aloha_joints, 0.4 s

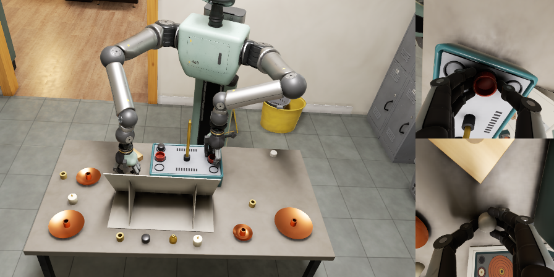R joints 94 20 -124 73 -60 13 35, 615 -178 23, 1 0 -100, -34 94 0, 27, tips 0 -18 143, 23 14 145, 0 26 147, -23 15 144. L joints 104 35 -119 122 -66 -1 29, 423 155 91, 0 -1 -100, 82 57 -1, 41, tips 0 30 145, 23 -24 147, 0 -28 147, -23 -24 147. Torso joints 689. Base. Camera 1630 401 1245, -74 -17 -65, -30 95 9
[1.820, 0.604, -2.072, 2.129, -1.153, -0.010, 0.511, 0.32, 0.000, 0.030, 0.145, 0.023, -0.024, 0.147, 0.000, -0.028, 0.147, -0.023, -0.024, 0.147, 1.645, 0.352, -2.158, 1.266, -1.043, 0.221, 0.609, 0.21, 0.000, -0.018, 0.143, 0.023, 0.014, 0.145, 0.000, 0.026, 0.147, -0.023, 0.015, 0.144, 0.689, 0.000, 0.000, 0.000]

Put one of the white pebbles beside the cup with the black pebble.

[1.826, 0.606, -2.068, 2.135, -1.157, -0.007, 0.516, 0.35, 0.000, 0.033, 0.146, 0.023, -0.026, 0.147, 0.000, -0.029, 0.147, -0.023, -0.026, 0.147, 1.749, 0.438, -2.145, 1.454, -1.086, 0.208, 0.678, 0.10, 0.000, -0.014, 0.142, 0.023, 0.014, 0.145, 0.000, 0.014, 0.145, -0.023, 0.016, 0.145, 0.689, 0.000, 0.000, 0.000]
